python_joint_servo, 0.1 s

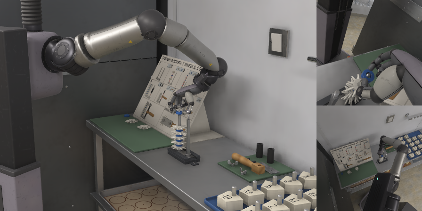R joints 150 59 -13 81 -21 -89 -113, 313 -405 146, -37 -1 -93, -6 100 1, 11, tips 14 22 91, 15 54 92, 5 38 53, -8 36 46. Torso joints 779. Base. Camera -977 -1277 593, 78 58 -26, 60 -80 0
arm.servo_j([2.615, 1.033, -0.218, 1.415, -0.369, -1.552, -1.964])
arm.gripper.move(0.011)
arm.move_thumb(0.014, 0.022, 0.091)
arm.move_index(0.015, 0.054, 0.092)
arm.move_middle(0.005, 0.038, 0.053)
arm.move_ring(-0.008, 0.036, 0.046)
torso.move(0.779)
base.move(0.000, 0.000, 0.000)

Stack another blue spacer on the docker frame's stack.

arm.servo_j([2.613, 1.036, -0.220, 1.420, -0.371, -1.544, -1.964])
arm.gripper.move(0.000)
arm.move_thumb(0.014, 0.026, 0.089)
arm.move_index(0.016, 0.048, 0.089)
arm.move_middle(0.005, 0.037, 0.053)
arm.move_ring(-0.008, 0.036, 0.047)
